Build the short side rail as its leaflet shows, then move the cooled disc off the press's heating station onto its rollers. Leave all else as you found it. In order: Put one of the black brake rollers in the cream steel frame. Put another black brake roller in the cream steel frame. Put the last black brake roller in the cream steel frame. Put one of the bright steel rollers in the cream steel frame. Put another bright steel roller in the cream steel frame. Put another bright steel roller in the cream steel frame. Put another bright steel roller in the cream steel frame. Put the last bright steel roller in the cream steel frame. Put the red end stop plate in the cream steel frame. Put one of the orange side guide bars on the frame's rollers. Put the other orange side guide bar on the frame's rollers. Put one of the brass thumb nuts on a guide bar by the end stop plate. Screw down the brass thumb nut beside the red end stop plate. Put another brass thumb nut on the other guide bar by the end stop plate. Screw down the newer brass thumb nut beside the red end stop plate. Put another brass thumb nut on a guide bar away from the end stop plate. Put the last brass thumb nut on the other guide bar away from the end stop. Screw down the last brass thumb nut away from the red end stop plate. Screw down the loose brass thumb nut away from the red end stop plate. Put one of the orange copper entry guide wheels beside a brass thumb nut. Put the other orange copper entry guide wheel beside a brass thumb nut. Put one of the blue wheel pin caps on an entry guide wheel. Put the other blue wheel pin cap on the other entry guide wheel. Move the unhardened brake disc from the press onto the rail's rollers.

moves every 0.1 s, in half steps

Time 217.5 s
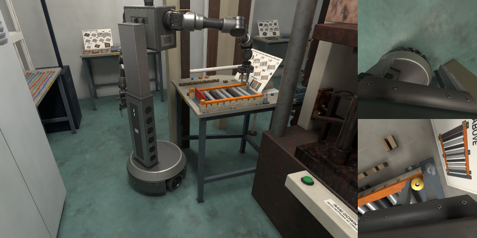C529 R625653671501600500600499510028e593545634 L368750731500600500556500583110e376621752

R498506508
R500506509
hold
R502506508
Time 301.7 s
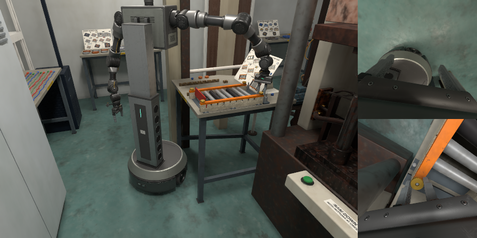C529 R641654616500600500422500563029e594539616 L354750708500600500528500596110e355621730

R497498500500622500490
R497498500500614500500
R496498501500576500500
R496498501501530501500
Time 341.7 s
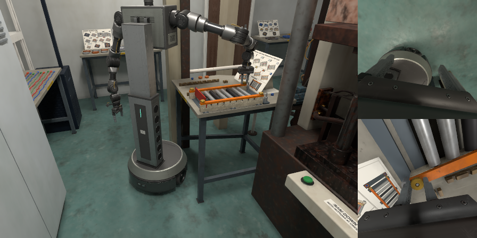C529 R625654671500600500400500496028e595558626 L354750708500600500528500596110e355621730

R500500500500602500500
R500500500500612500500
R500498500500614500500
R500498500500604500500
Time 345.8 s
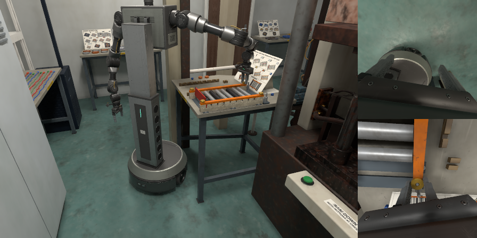C529 R625654671500600500448500586029e594561625 L354750708500600500528500596110e355621730

hold
R499500501500450500510
R499500501500402500506
R499500501500378500500
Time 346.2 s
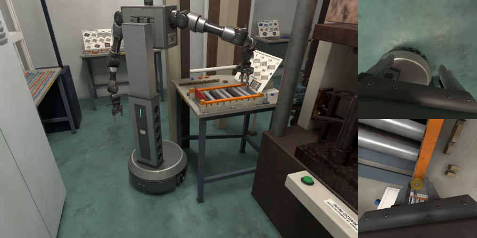C529 R625654671500600500423500564039e594560625 L354750708500600500528500596110e355621730

R500500500500378500500
R500498500500376500500
R501498499500394500465
R500500500500474500500
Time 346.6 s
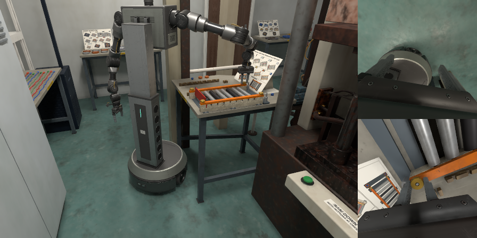C529 R625654671500600500401500485029e595558626 L354750708500600500528500596110e355621730

R499500499500564500500
R499500499500614500500
R499500499500622500500
R497500500500622500500
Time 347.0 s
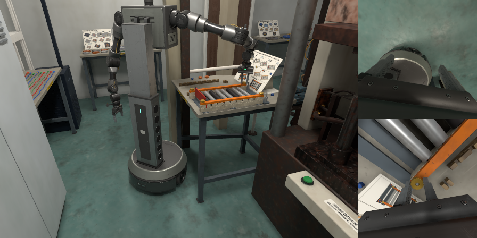C529 R625654671500600500411500545029e594559625 L354750708500600500528500596110e355621730

R497500500500616500500
R497500500500574500500
hold
hold
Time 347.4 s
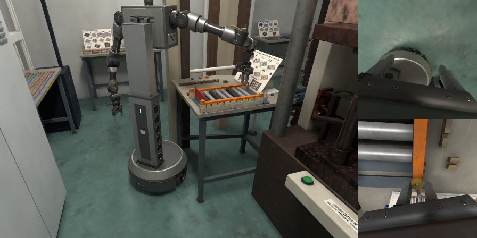C529 R625654671500600500448500586029e594561625 L354750708500600500528500596110e355621730

hold
R497500500500450500510
R497500500500402500506
R497500500500378500500
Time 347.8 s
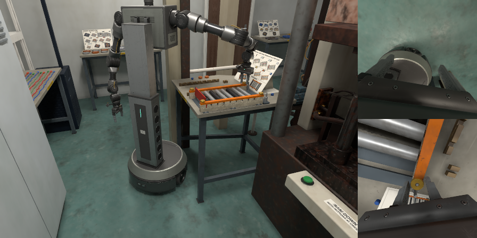C529 R625654671500600500423500564039e594560625 L354750708500600500528500596110e355621730

R499500501500376500500
R501498501499374499500
R501498499499392499465
R500500500500474500500
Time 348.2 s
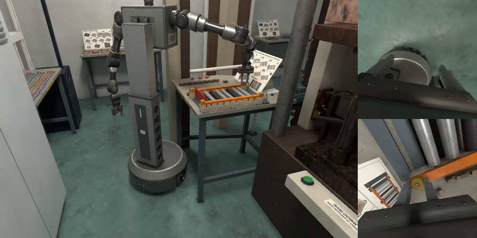C529 R625654671500600500401500484029e595557626 L354750708500600500528500596110e355621730

R497500500500566500500
R497500500501614501500
R497500500501624501500
R497500500500626500500
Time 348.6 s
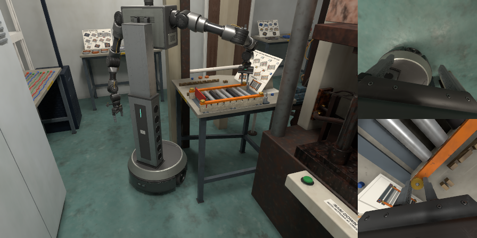C529 R625654671500600500411500546029e594559625 L354750708500600500528500596110e355621730

R497500500500616500500
R497500500500574500500
R497500500500528500500
hold
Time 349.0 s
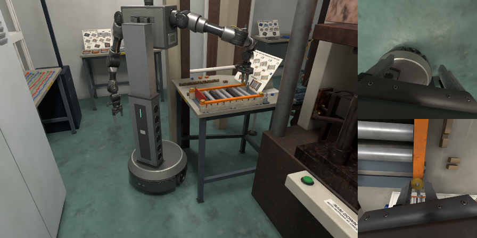C529 R625654671500600500448500585029e594561625 L354750708500600500528500596110e355621730

hold
R500498500
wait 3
R497500500500450500510
R497500500500402500506
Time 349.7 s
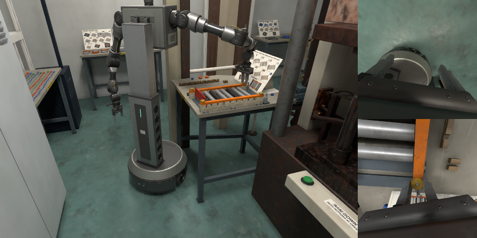C529 R625654671501600500438500579029e594560625 L354750708500600500528500596110e355621730

R497500500500378500500
R497498500500378500500
R500498500500378500500
R500500500500392500465
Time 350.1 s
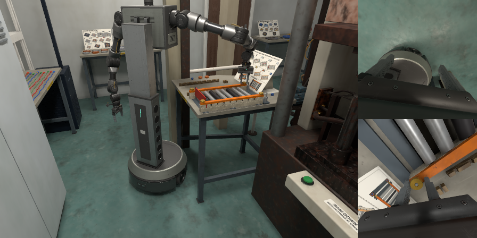C529 R625654671500600500400500503035e595558625 L354750708500600500528500596110e355621730

R500500500500474500500
R496500501500564500500
R496500501500612500500
R496500501500622500500
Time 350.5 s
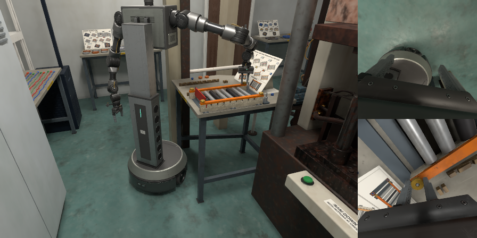C529 R625654670500600500403500523028e595558625 L354750708500600500528500596110e355621730

R497500503500626500500
R497500503500618500500
R499500501500578500500
hold
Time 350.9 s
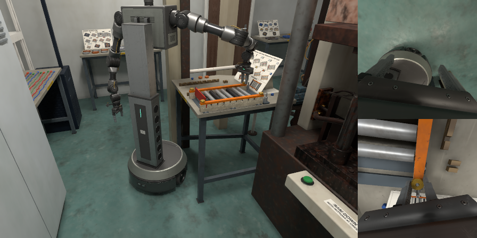C529 R625654671500600500445500584028e594560625 L354750708500600500528500596110e355621730

hold
R499500501500502500500
hold
hold
R499500501500452500510
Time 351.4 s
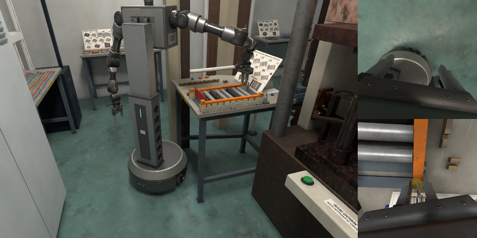C529 R625654671500600500448500585028e594561625 L354750708500600500528500596110e355621730

R500500503500404500506
R500500503500382500500
R500498500500382500500
R500498500500380500500
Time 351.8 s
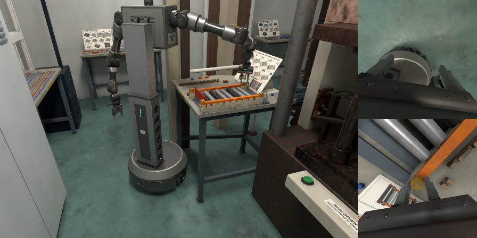C529 R625654671500600500404500527034e595559625 L354750708500600500528500596110e355621730

R501498499500378500500
R500500500500378500500
R500500500500380500500
R500500500500380500500
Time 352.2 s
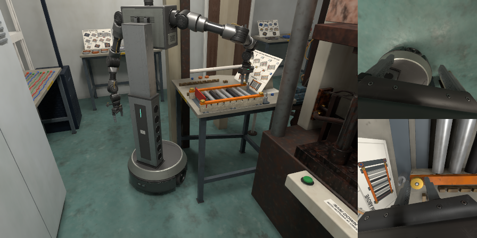C529 R625654671500600500417500444034e595557626 L354750708500600500528500596110e355621730

R500500500499382499500
R499500499500380497500
R500498500501396499465
R500498500500474500500
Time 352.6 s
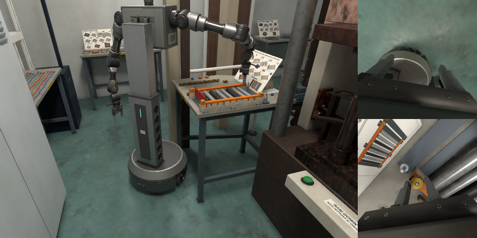C529 R625654671501600500485500401034e596555626 L354750708500600500528500596110e355621730

R500500500500564500500
R499502501501610501500
R499502501501620501500
R499502501500622500500
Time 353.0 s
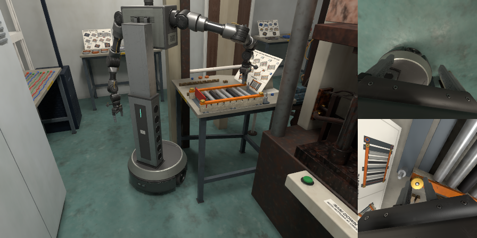C529 R625653671500600500431500428029e595556626 L354750708500600500528500596110e355621730

R499502499500620500500
R500502497500620500500
R499502499501622501500
R499500499500622503500
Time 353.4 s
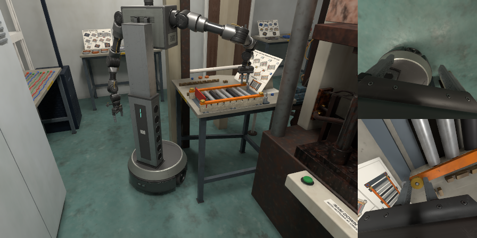C529 R625654671500600500400500504030e595558626 L354750708500600500528500596110e355621730

R497500497500624500500
R496500498500620500500
R497500500500614500500
R500500503500574500500
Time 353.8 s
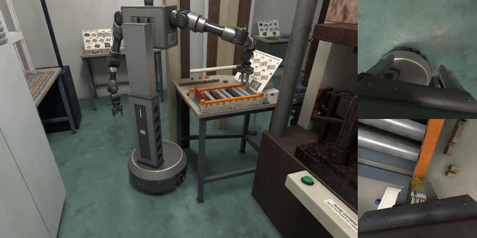C529 R625654671500600500437500578029e594560625 L354750708500600500528500596110e355621730

R499500501
hold
hold
R499500501500502500510
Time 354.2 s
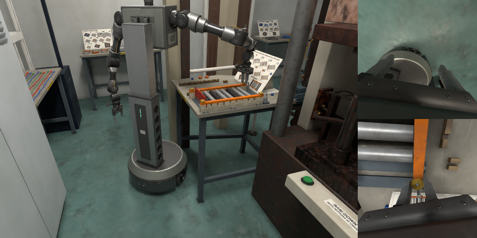C529 R625654671500600500447500585028e594561625 L354750708500600500528500596110e355621730

R499500501500502500507
hold
hold
R500494500
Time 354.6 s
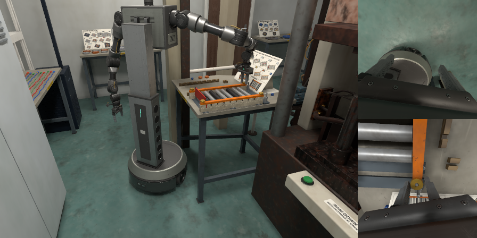C529 R625654671500600500448500585035e594561625 L354750708500600500528500596110e355621730

R497464503
R491436511500496500518
R471440536500478500500e510462502
R449464562500460500500e511486520
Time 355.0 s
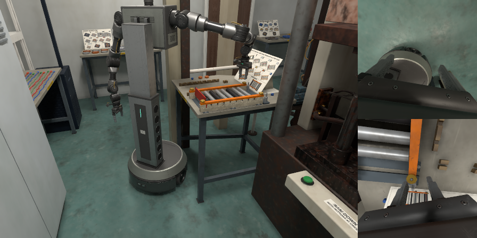C529 R621643676501600500440500580052e595554625 L354750708500600500528500596110e355621730

R437484579500450500500e510510537
R429496586501448501500e510522548
R428502587501448501500e511524558
R429502586500448500500e512522568
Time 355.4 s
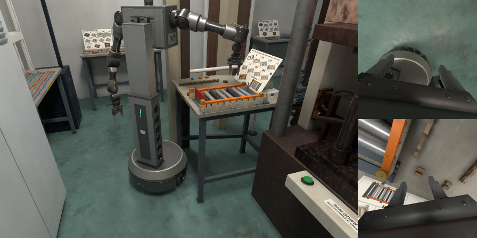C529 R606643693500600501415500553053e597558634 L354750708500600500528500596110e355621730

R429498586500448500500e512518577
R428498587500448500500e510514584
R428498587499448501500e509508588
R429500586500448500500e506502594
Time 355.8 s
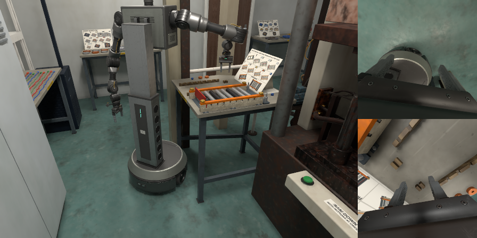C529 R592642710500600500402500518053e599560651 L354750708500600500528500596110e355621730

R429500586500446500500e501498598
R428500584500448500500e497492602
R429498586500448500500e494482607
R429498586500448500500e490472609
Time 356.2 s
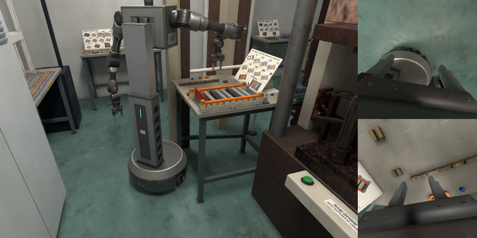C529 R577642728501600501402501480053e599559672 L354750708500600500528500596110e355621730

R429498586500448500500e481468614
R428500587500448500500e474462615
R427500585500448500500e465460615
R429498586500448500500e457458612
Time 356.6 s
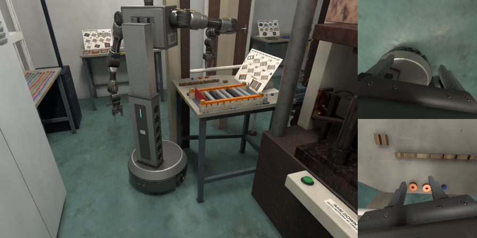C529 R562642745500600500417501445053e593551696 L354750708500600500528500596110e355621730

R431498584500448500500e449474603
R434506581500448500500e443494592
R443528568500456500500e445516573
R457552551500470500500e452530554
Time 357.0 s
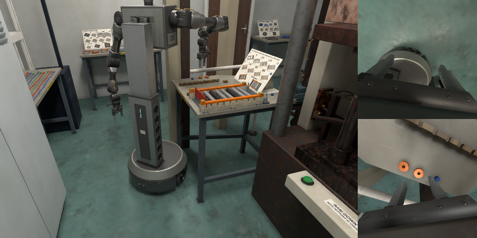C529 R549646761500600500439500420053e582549715 L354750708500600500528500596110e355621730

R477574528501484501500e464552529
R491580511e476558509
R500554500e489540500
R502520496
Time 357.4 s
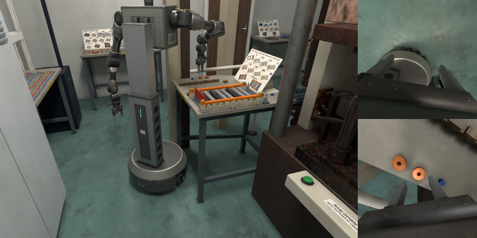C529 R547659763500600500443500418053e576559719 L354750708500600500528500596110e355621730

hold
hold
R500500500
R500512497
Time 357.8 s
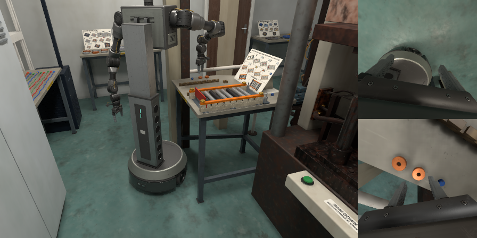C529 R547659763500600501443501418053e576559718 L354750708500600500528500596110e355621730

R499530493497500500500
R499546490
R500554494
R500548497
